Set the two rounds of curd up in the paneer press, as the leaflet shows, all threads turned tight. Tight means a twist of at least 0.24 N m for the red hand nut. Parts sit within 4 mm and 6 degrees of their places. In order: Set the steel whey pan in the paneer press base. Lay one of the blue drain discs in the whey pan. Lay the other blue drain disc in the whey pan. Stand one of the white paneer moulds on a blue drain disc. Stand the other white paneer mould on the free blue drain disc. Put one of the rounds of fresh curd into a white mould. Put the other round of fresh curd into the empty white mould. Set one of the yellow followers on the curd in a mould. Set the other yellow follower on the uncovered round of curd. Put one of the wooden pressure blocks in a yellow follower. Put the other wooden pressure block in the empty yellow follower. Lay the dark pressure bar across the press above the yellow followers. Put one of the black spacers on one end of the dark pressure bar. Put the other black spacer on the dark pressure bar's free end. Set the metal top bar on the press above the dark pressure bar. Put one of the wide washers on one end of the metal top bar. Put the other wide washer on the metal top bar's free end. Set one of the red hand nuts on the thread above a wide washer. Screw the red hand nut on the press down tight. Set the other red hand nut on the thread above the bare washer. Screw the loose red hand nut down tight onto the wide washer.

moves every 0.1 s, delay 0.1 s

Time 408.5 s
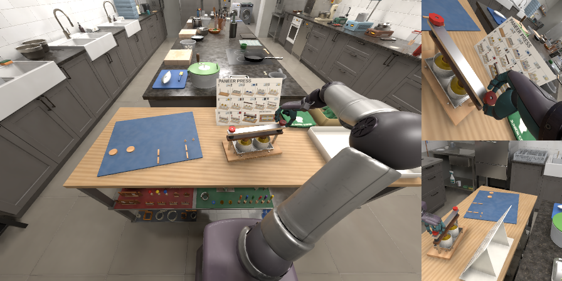C548 R590619387501600499434501575035t515521624i524572625m506571626r490540566l479540559e577548290 E500548

Rt500499500i500495500m500494500
Ri500495500m500499499
Rt500505499i499499499m500497498
Rt500512498i499496499m500494498r500501498l500500498
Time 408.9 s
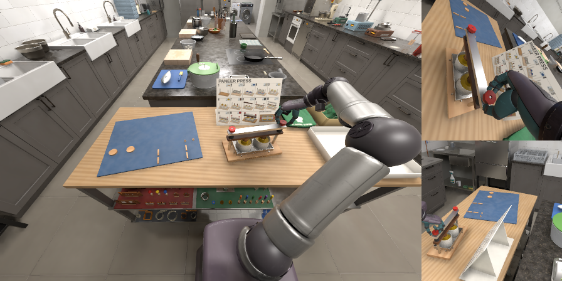C548 R590619386500600500413500549031t516521625i524567626m506567626r490540566l479540559e584555295 E500548

Rt501517496i499493498m500491497r500500497
R500499499501514500500t502527492i498486496m499485494l500500497
R499499499501536500500t502528491i498485495m499484493r500500497
R499498498501556500500r500500497l500500498
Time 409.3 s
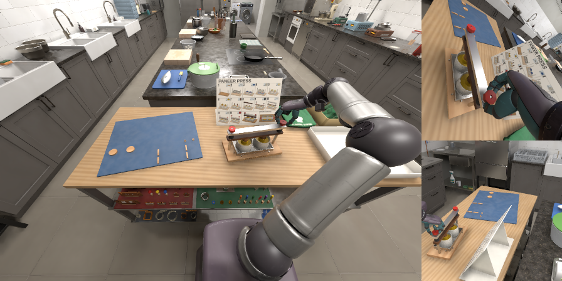C548 R590619386500600500416500554027t516525624i524566625m506566625r491540563l479540557e583555295 E500548

R500499498500567500500t502529491m500484494r500500497l501501498
R500499498500570500500t502529490r500500497l501501498
R500499498501568500500t503533488i498485495m500482493l500501498
R500499498501564500500t505537485i497482494m499479491r499501497l500500498
